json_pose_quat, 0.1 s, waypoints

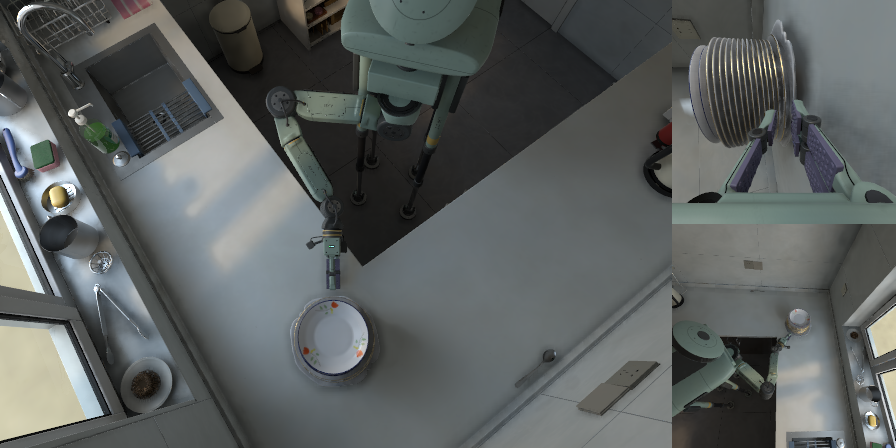R 760 -51 848, 92 29 -28, -27 -8 -96, 19. Base. Camera 940 75 2053, -30 -14 -95, -30 95 -5
{"arm": {"position": [0.760, -0.051, 0.848], "rotation": [0.485, -0.644, 0.474, -0.354], "gripper": 0.019}, "base": [0.000, 0.000, 0.000]}

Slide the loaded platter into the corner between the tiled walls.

{"arm": {"position": [0.771, -0.046, 0.843], "rotation": [0.483, -0.644, 0.475, -0.355]}, "base": [0.001, 0.000, 0.000]}
